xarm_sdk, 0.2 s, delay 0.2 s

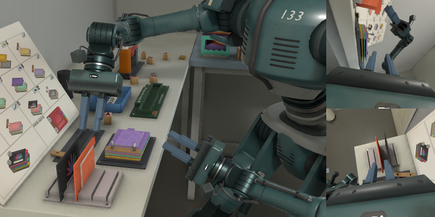R 525 -93 130, 36 44 -82, 79 -61 1, 21. L 334 -65 56, 58 -74 35, -31 20 93, 24. Base. Camera 753 637 517, -45 -79 -42, -87 48 2
right.set_servo_cartesian([525.4, -92.8, 130.1, 179.2, -34.6, 52.6])
right.set_gripper_position(158)
left.set_servo_cartesian([334.1, -64.8, 56.3, 69.3, -6.4, 40.7])
left.set_gripper_position(187)
base.move(0.0, 0.0, 0.0)

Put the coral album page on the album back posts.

right.set_servo_cartesian([525.3, -89.3, 120.1, 179.7, -34.4, 52.2])
left.set_servo_cartesian([334.2, -64.7, 56.3, 69.3, -6.5, 40.7])
base.move(-0.1, 0.0, 0.0)
